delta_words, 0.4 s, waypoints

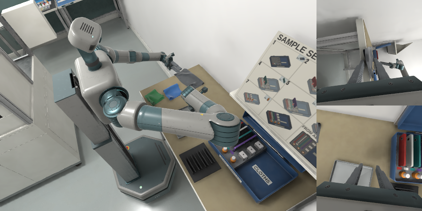R 100 976 678, 29 95 12, 41 0 -91, 51. L -10 1076 1224, 59 6 -81, 4 -100 -5, 39. Base. Camera 1078, -14 77 63, 98 18 0

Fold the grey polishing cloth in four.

R right 0 L right 1 tipaway 0 close 39 B500500500
